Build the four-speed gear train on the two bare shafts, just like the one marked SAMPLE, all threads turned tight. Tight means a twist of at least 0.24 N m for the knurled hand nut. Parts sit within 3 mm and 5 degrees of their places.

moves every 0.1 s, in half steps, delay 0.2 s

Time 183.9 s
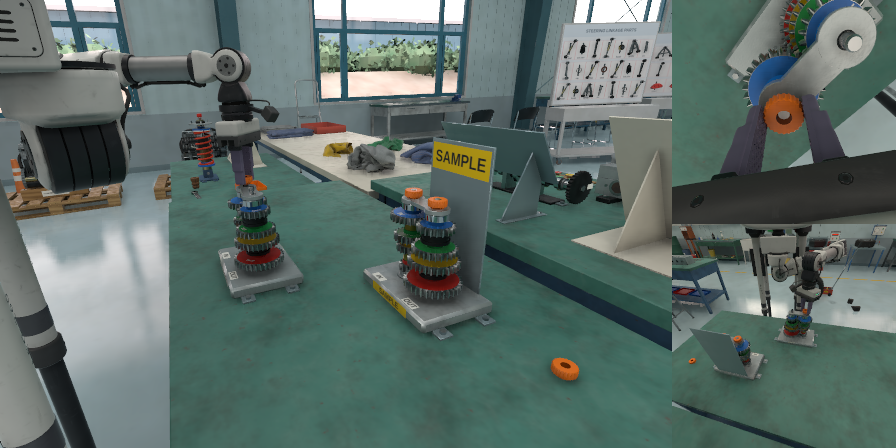C520 R449548449500600500470500405032e359491444

R502502501503618499500
R501502503503618499500
R501502503501618498500e502520505
R501502503501618498500e496502499
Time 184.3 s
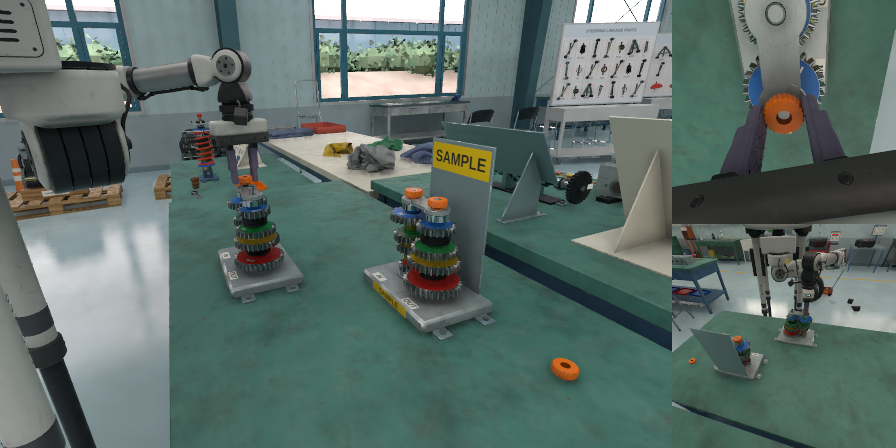C520 R449548449500600500415500447032e359501447

R502500501501616498500e498500499
R502500501501616498500e499494497
R502500501501618498500
R501500503501618498500e502522505
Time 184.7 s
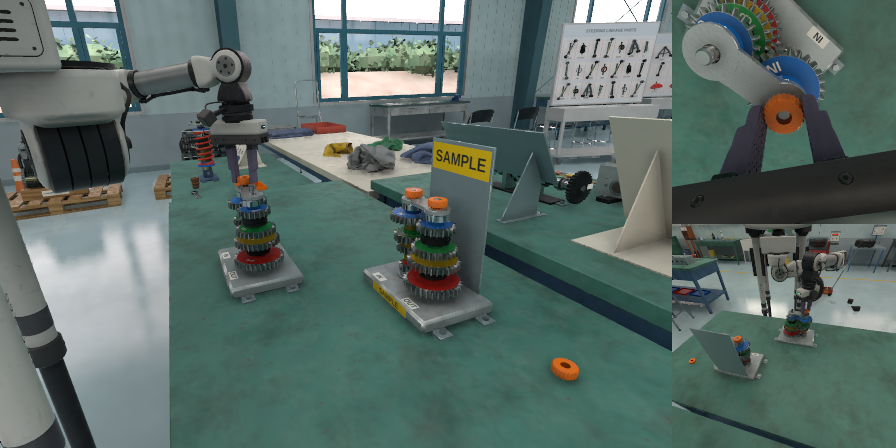C520 R449548449500600500407500536032e360503448

R501500503501616498500
R501500503501608498500
R501498503501570498500
R501498503501530498500
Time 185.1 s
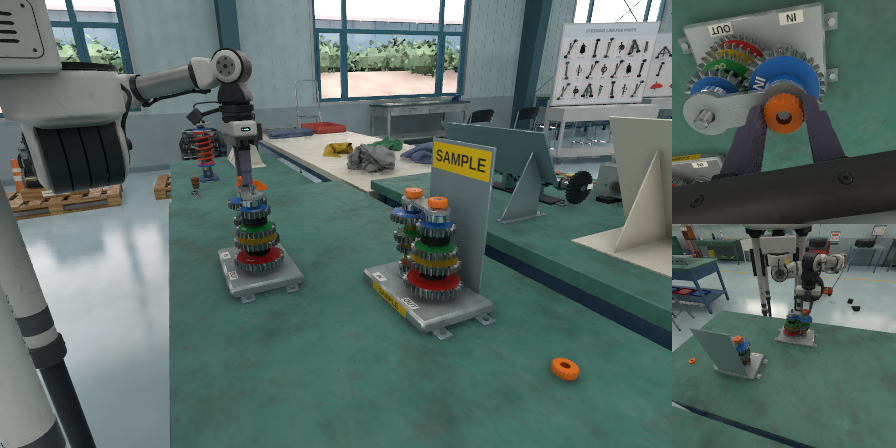C520 R449548449499600500463500593032e360507449

hold
hold
R501500503500498500511
hold
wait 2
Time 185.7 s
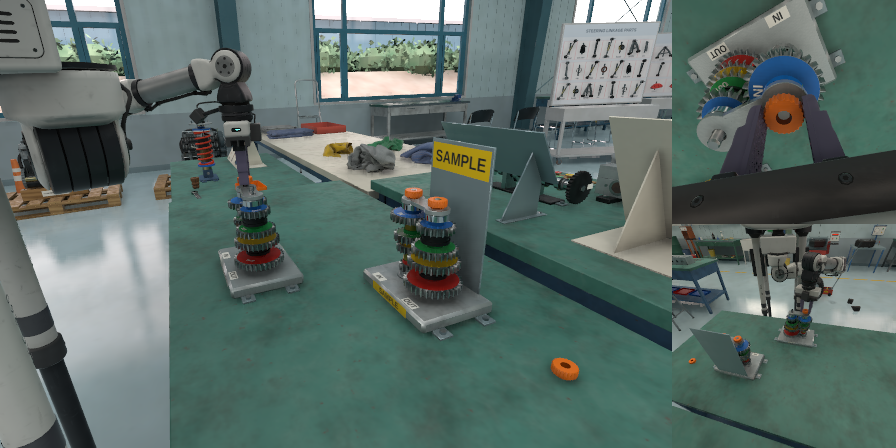C520 R449548449500600500484500599032e361510450

R500500500
hold
R500498500500492500500
R500500500500452500500
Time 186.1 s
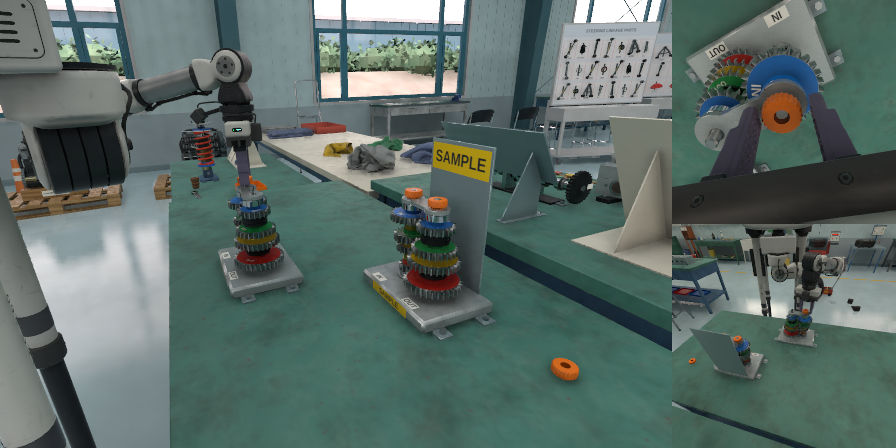C520 R450548450500600500483500599043e361510450

R500500500500406500500
R500500500500380500500
R500500500500376500500
R500500500498376499500
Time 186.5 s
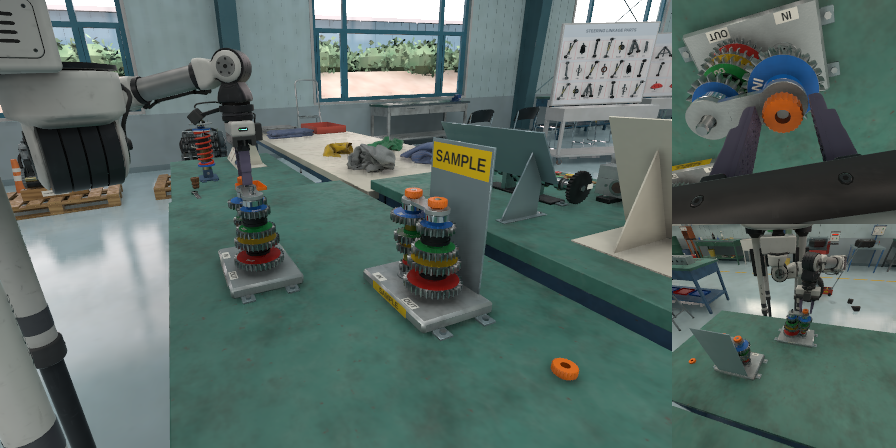C520 R450548450500600500453500588043e360507449

R501500498498376499500
R500500500497374501500
R500500500499374502500e498444482
R500500500500376500500
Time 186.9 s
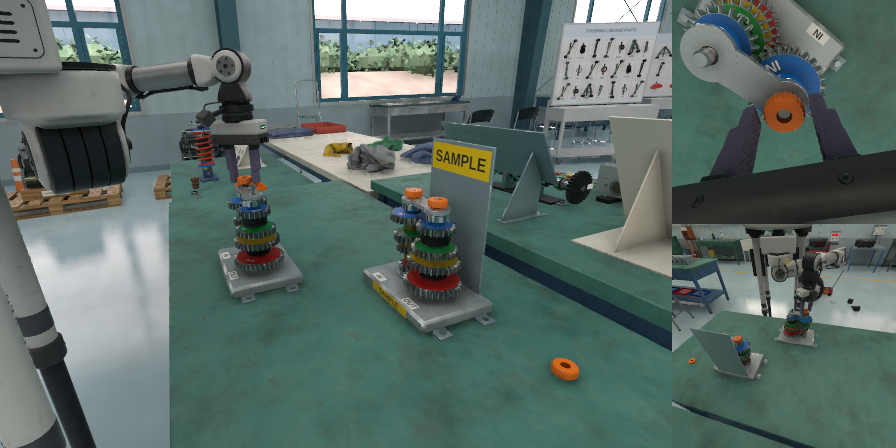C520 R450548450500600500402500520043e359499446

R501500498500376500500
R500500500498376499500e499482491
R500500500500374500500e499496497
R500500500500376500500e497506501
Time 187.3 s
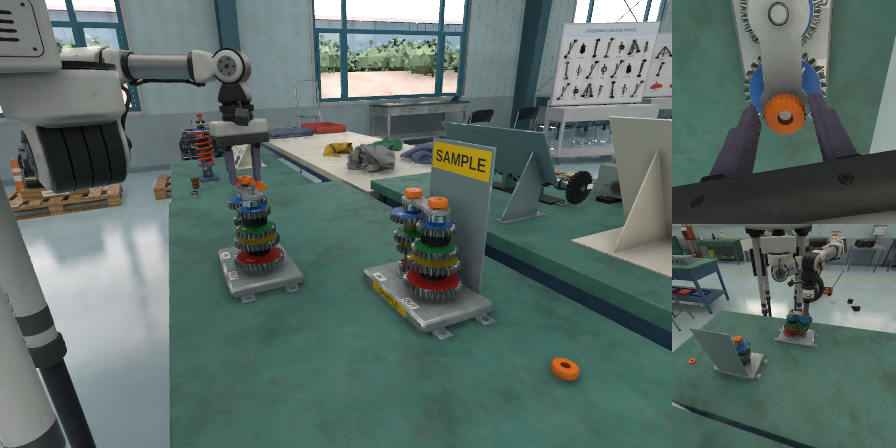C520 R450548449500600500422500437043e359487442

R500500500500376500500e501496498
R500500500498376499500e501498498
R500500500499374502500e499506504
R500500500499374502500e499502502
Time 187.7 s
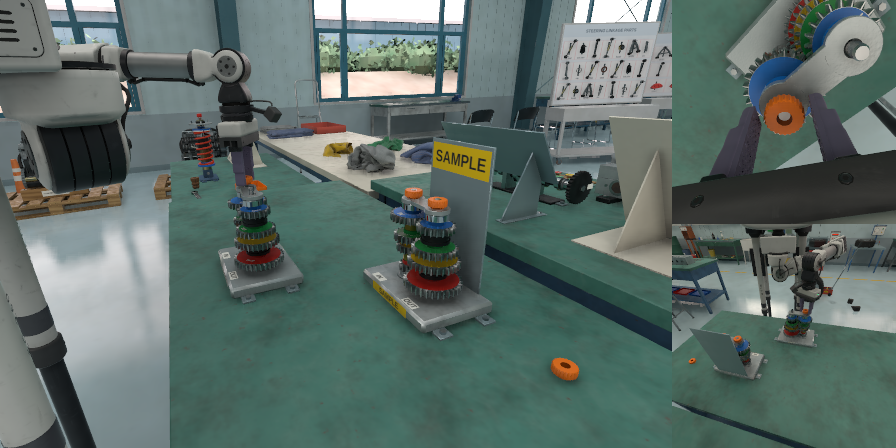C520 R450548450500600500488500401043e359487442

R500500500500376500500e500502500
R500500500500376500500e499494497
R500500500500376500500e499506502
R500500500499374502500e500498500
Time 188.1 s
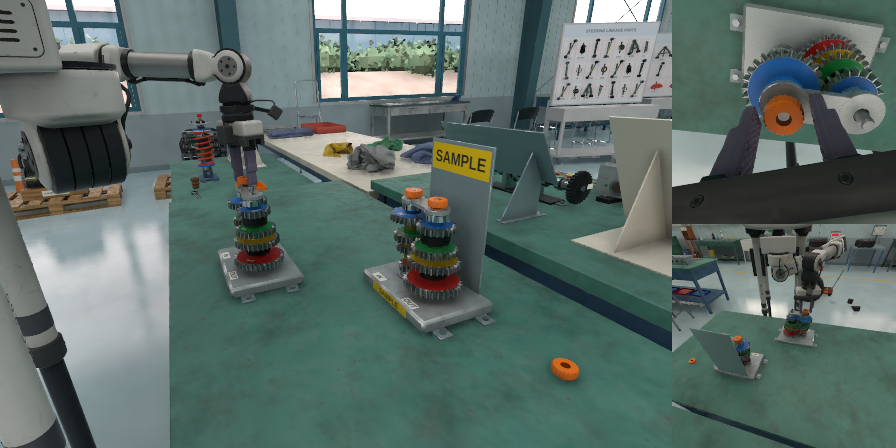C520 R450548450500600500577500436043e359487442

R500500500500376500500e500502500
R500498500500376500500e500490496
R500500500498376499500e500502500
R500500500497374501500e501494498
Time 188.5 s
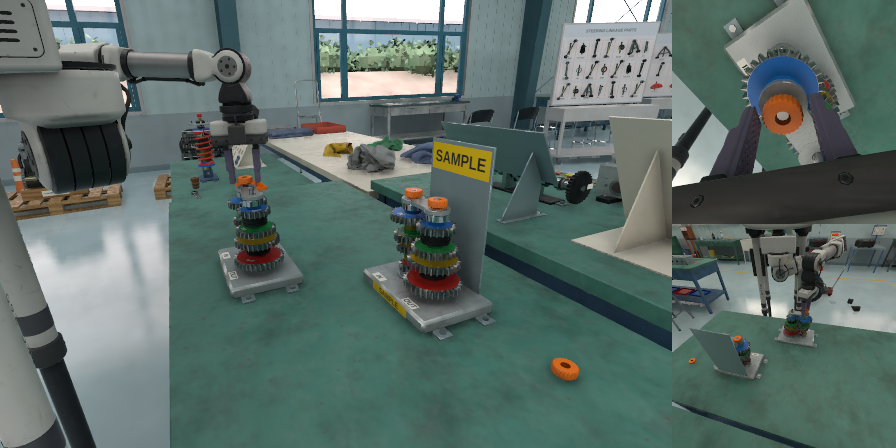C520 R450548450500600500598500519043e359487442

R500500500499382502500
R500500500499424502500
R500500500500470500500
hold
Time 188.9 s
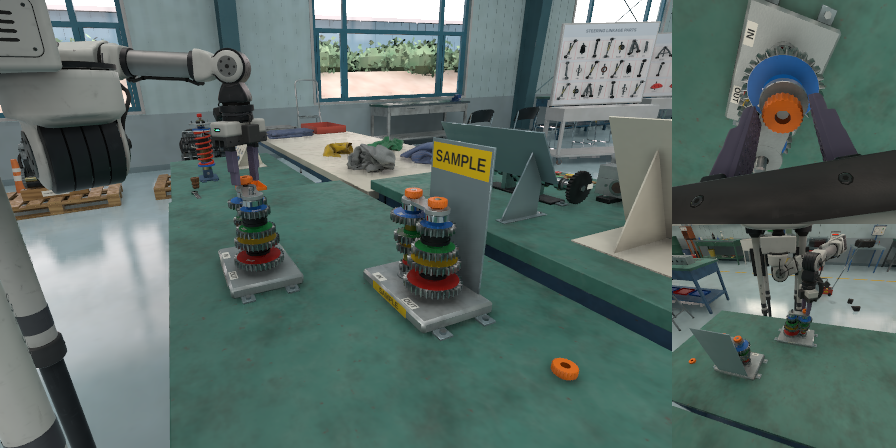C520 R450548450500600500549500587043e359484441

hold
R501500498500500500460
R501500498500500500460
R500500500500500500460
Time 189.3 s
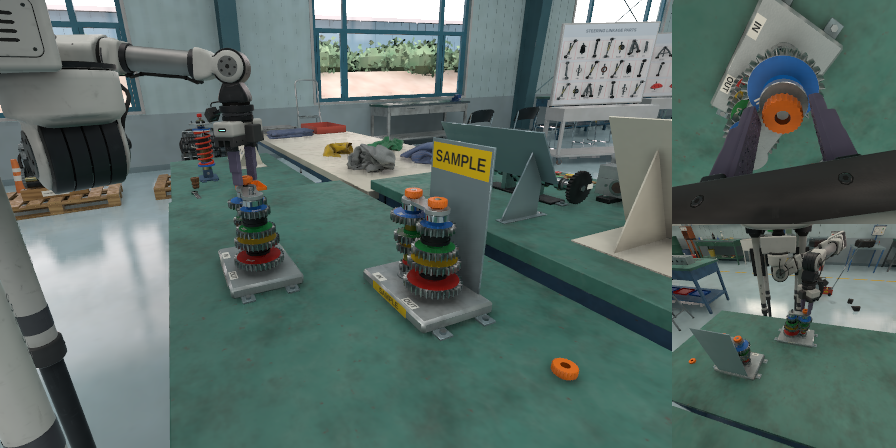C520 R450548450500600500537500593043e359482440

R500500500500500500462
hold
hold
R500500500500508500500
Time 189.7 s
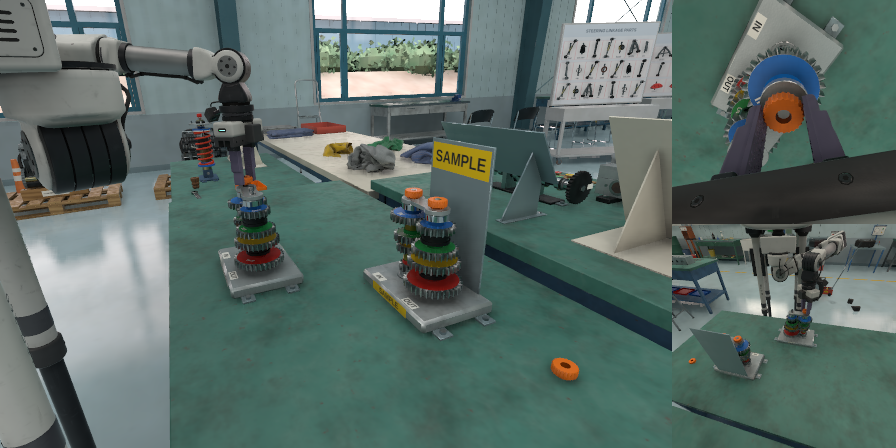C520 R450548449500600500537500593033e359482440

R500500500500550500500
R499500502500594500500
R499500502501618498500
R499500502501624498500
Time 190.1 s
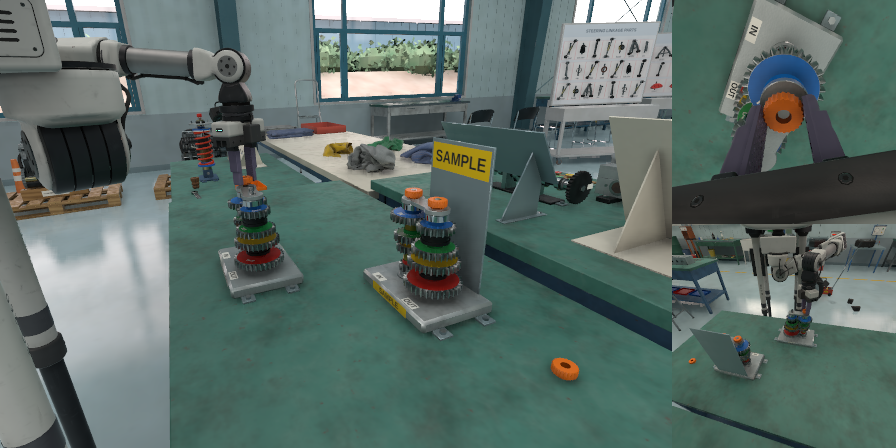C520 R450548449500600500557500582032e359484441

R501500503501624498500e501558522
R501500503503624499500
R501500503501624498500
R501500503501624498500
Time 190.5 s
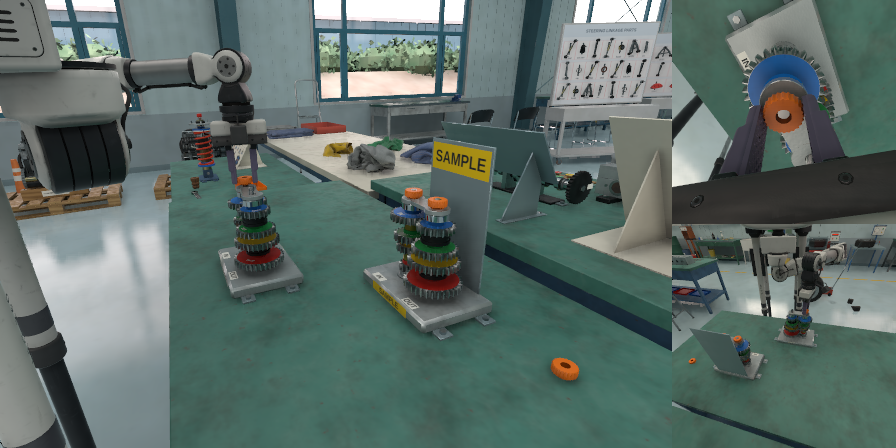C520 R449548449499600500599501510032e359495445

R501500503501624496500e499524504
R503500503501624496500e497512501
R503500503501624498500e500500500
R503498503501624498500e498500499
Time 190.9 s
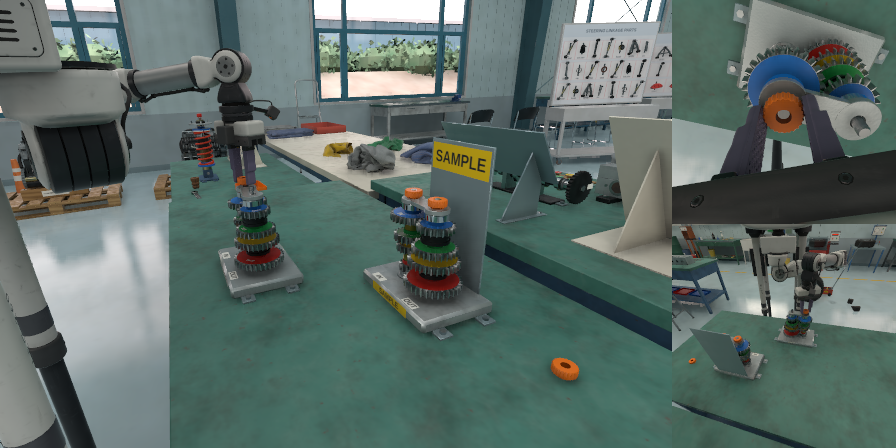C520 R449548449499600500571500430032e360503448

R503498503501624498500
R504498501501624498500e500500500
R504498501501624498500e502500501
R504498501501624498500e499490497
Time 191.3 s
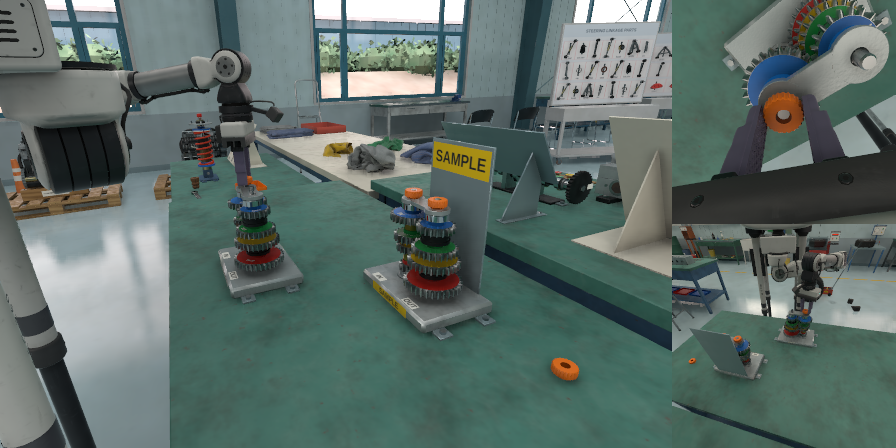C520 R449548449499600500492500400032e360504448

R502498501501624498500e498502499
R502498501501624498500e500502500
R502498501501624498500e501496498
R503498499501624498500e500502500
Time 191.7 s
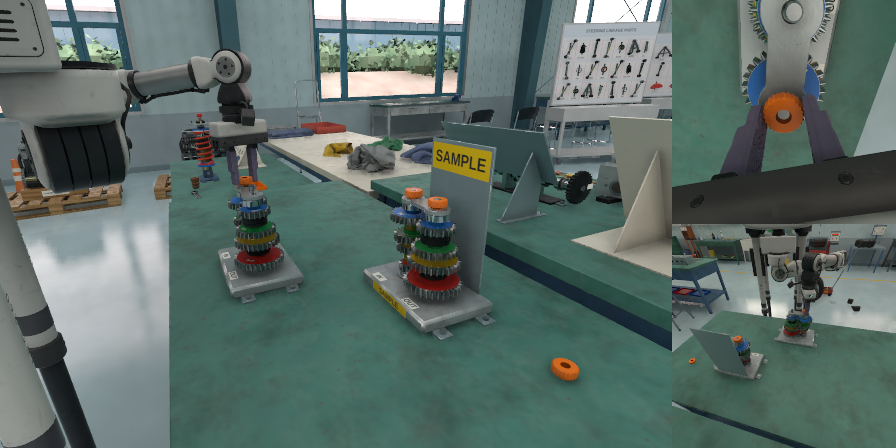C520 R449548450499600500418500443032e360503448

R503498499501624498500e499492497
R502498501500624500500e501504503
R500498500501624498500e500506500
R500498500501624498500e496504499
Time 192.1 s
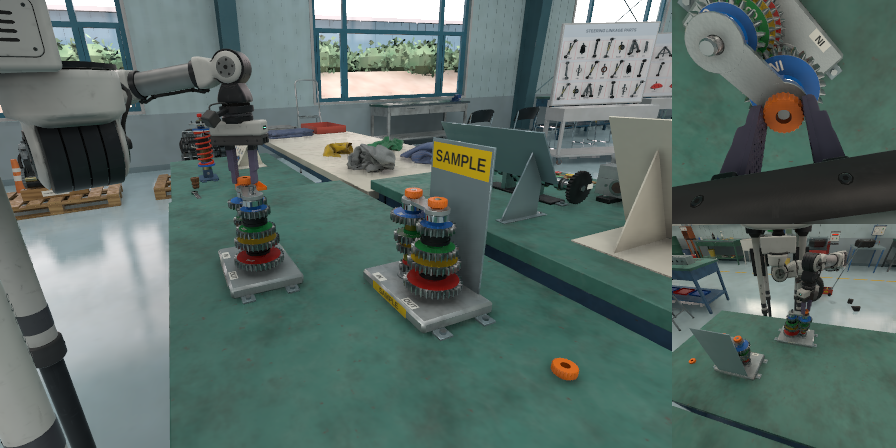C520 R450548450500600500404500526032e360503448

R500498500501624498500
R500498500500616500500e505526508
R500498500500576500500
hold
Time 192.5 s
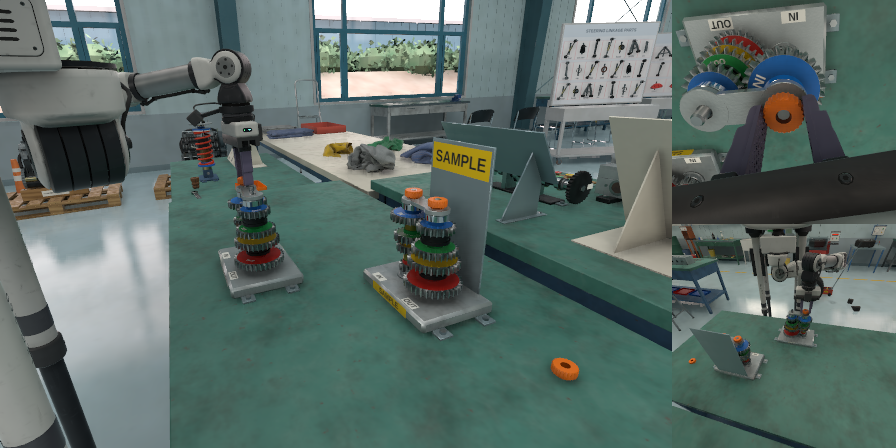C520 R450548449500600500458500591032e360505448

R499498502500506500500
hold
hold
R499498502500498500511
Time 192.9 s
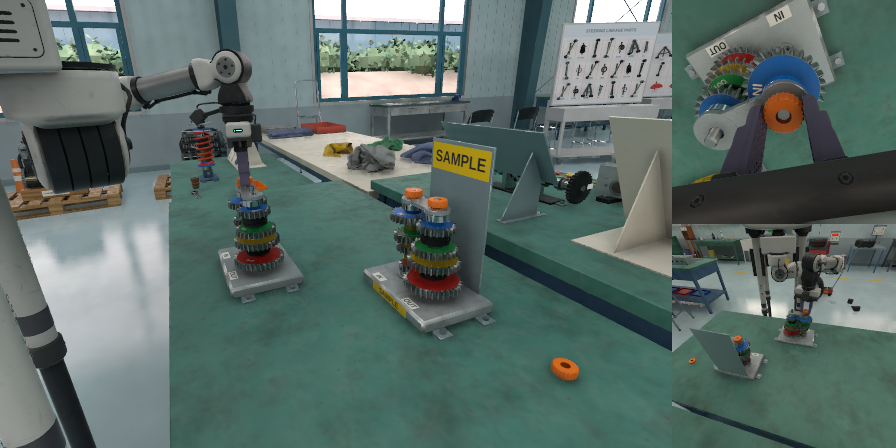C520 R450549449500600500481500598032e361508449

hold
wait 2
R500500500500500500500
hold
R501500498500492500500
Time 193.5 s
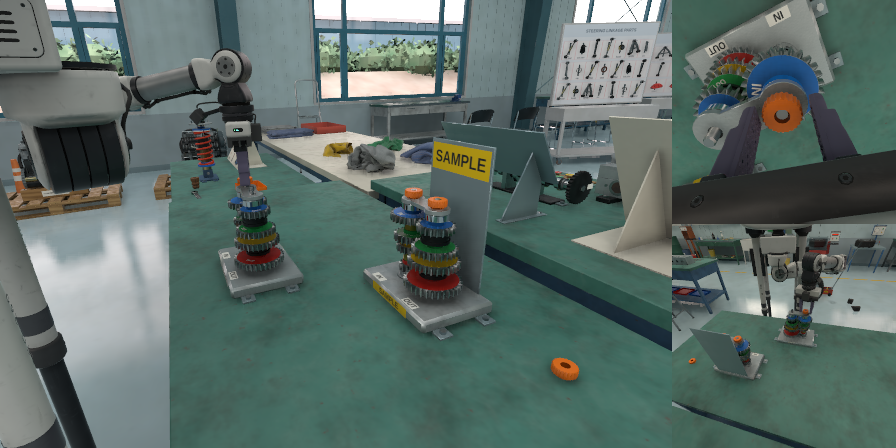C520 R450548450500600500480500598043e361508449

R500500500500452500500
R498500499500406500500
R498500499500380500500
R501500498498376499500
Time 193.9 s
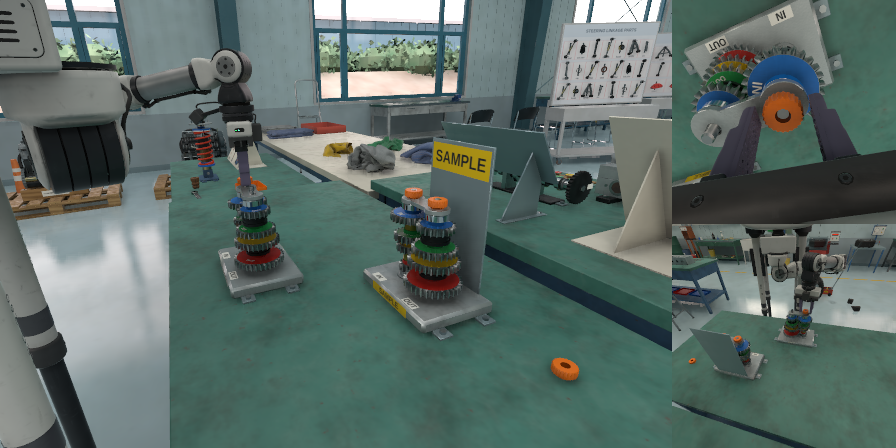C520 R450548450500600500468500595043e360507449

R502500501498376499500e495448483
R500500500497376501500
R498500499499374502500
R500500500500374500500
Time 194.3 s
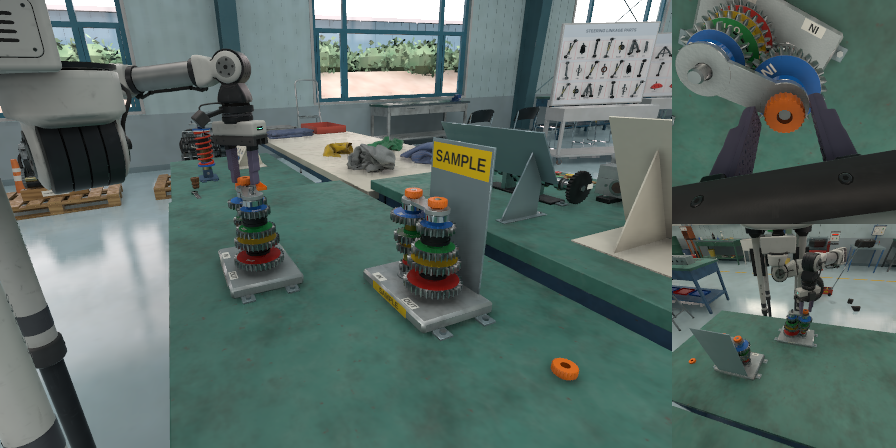C520 R450548450500600500407500538043e359498446

R500500500500376500500e501466485
R500500500498376499500e500488494
R500500500498376499500e501498498
R500500500500376500500e500500500
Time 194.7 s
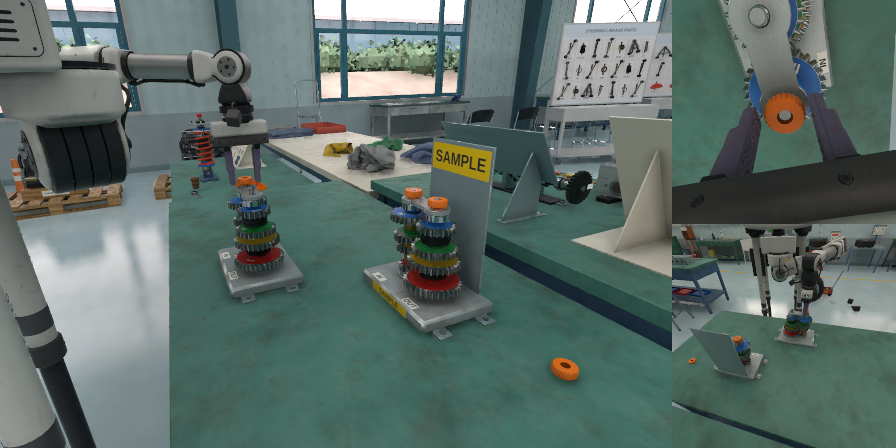C520 R450548450500600500412500452043e359488442

R500500500499376502500e500498500
R500500500500374500500e501496498
R500500500500374500500e499506502
R500500500500376500500e501496498
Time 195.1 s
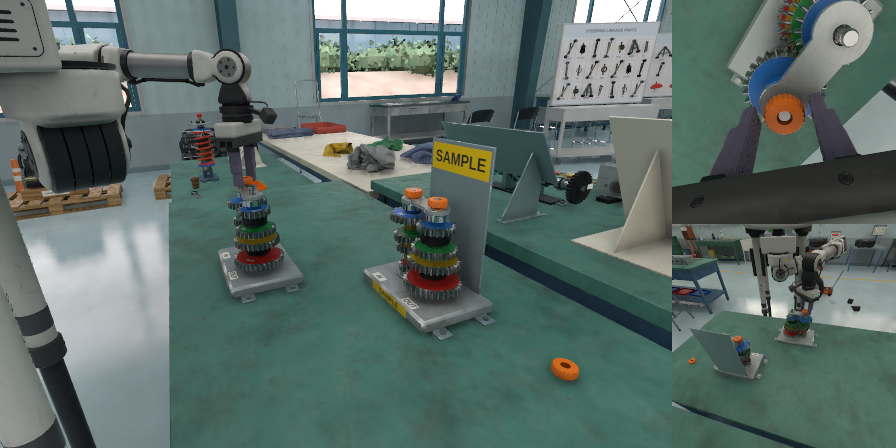C520 R450548450500600500481500402043e359487442

R500500500500376500500e502502501
R500500500499376502500e500498500
R501500498498376499500e501508503
R500500500500374500500e501494498
